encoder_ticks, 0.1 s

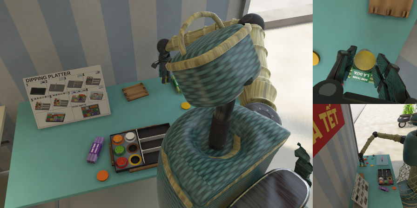R joints 102 50 51 87 100 60 -35, 805 -410 905, 1 0 -100, 92 -39 1, 47. Torso joints 766. Base. Camera -192 350 2039, 55 -38 -74, -60 -80 -3
3211,2613,2623,3037,3189,2734,1651,47,766,0,0,2048

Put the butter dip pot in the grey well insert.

3260,2621,2619,3111,3184,2764,1709,43,765,0,0,2048
